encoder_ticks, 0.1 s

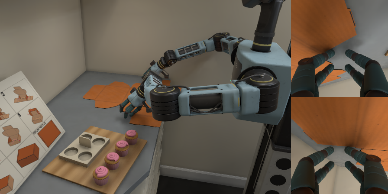R joints 80 77 -99 97 -133 39 134, 586 -456 889, 68 -16 -72, 6 99 -16, 21, tips 19 -19 131, 19 18 131, -19 20 131, -19 -20 131. L joints 81 18 -96 91 -131 70 146, 563 -3 887, 54 -7 -84, 40 90 19, 21, tips 19 19 131, 19 -18 131, -19 -20 131, -19 20 131. Torso joints 680. Base. Camera 243 933 1463, 22 -87 -45, -97 -26 3
2953,2924,924,3151,536,2494,3574,21,19,-19,131,19,18,131,-19,20,131,-19,-20,131,2972,2253,951,3089,557,2848,3704,21,19,19,131,19,-18,131,-19,-20,131,-19,20,131,680,0,0,2048

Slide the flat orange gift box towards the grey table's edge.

2945,2976,927,3221,515,2509,3589,33,19,-25,131,19,30,132,-19,26,131,-19,-25,131,2972,2275,949,3159,550,2883,3741,34,19,26,131,19,-31,132,-19,-25,131,-19,25,131,680,0,0,2048
